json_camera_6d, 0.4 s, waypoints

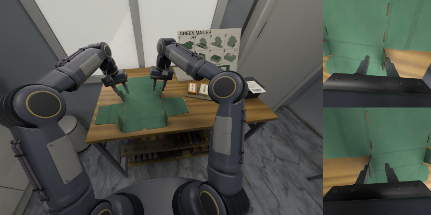R -18 -107 669, -18 69 70, -97 0 -25, 40. L -210 -82 647, 18 64 75, -97 25 3, 41. Base. Camera 486, 0 -67 -74
{"right": {"position": [-0.018, -0.107, 0.669], "rotation": [0.170, 0.728, -0.665, -0.969, -0.001, -0.249], "gripper": 0.040}, "left": {"position": [-0.210, -0.082, 0.647], "rotation": [0.168, 0.731, -0.661, -0.969, 0.246, 0.026], "gripper": 0.041}, "base": [0.000, 0.000, 0.000]}

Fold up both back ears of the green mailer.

{"right": {"position": [-0.055, -0.100, 0.666], "rotation": [0.171, 0.728, -0.664, -0.929, -0.106, -0.356], "gripper": 0.040}, "left": {"position": [-0.173, -0.085, 0.653], "rotation": [0.168, 0.730, -0.663, -0.930, 0.341, 0.140], "gripper": 0.041}, "base": [0.000, 0.000, 0.000]}
